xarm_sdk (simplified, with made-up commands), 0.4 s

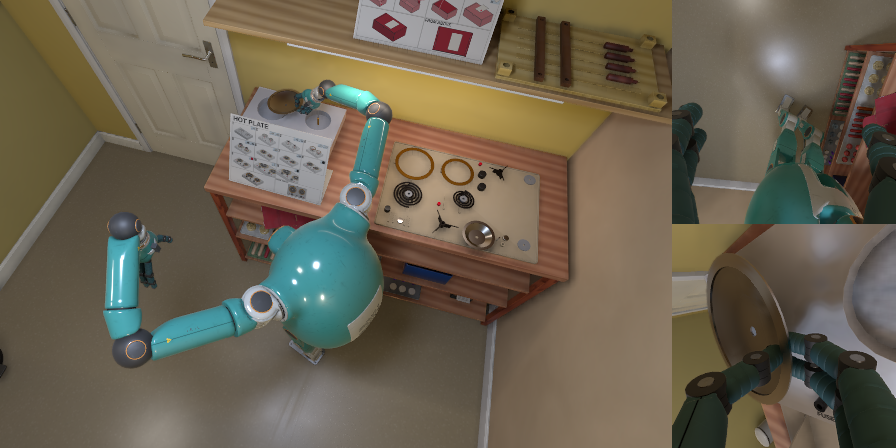R 584 -560 1008, 63 7 -77, -76 -11 -64, 0, tips 0 -8 144, 12 5 145, -12 6 146. L 358 320 1198, 0 0 -100, 47 -88 0, 126, tips 0 75 145, 12 -74 147, -12 -74 147. Base. Camera -309 355 2313, 27 -38 -89, -78 -63 3
right.set_servo_cartesian([584.3, -559.8, 1008.5, -140.5, -0.8, -82.6])
right.set_gripper_position(0)
right.move_thumb(0.0, -7.9, 144.5)
right.move_index(11.5, 5.5, 145.5)
right.move_middle(-11.5, 5.5, 145.5)
left.set_servo_cartesian([358.0, 320.0, 1197.6, 180.0, 0.1, 28.3])
left.set_gripper_position(850)
left.move_thumb(0.0, 75.1, 145.4)
left.move_index(11.5, -74.0, 146.6)
left.move_middle(-11.5, -74.0, 146.6)
base.move(0.0, 0.0, 0.0)

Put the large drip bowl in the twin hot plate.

right.set_servo_cartesian([647.4, -542.1, 1001.1, -141.2, -1.4, -83.8])
right.move_thumb(0.0, 20.0, 126.5)
right.move_index(11.5, -11.7, 137.3)
right.move_middle(-11.5, -13.6, 136.3)
left.set_servo_cartesian([357.9, 320.3, 1197.5, 179.9, 0.2, 28.3])
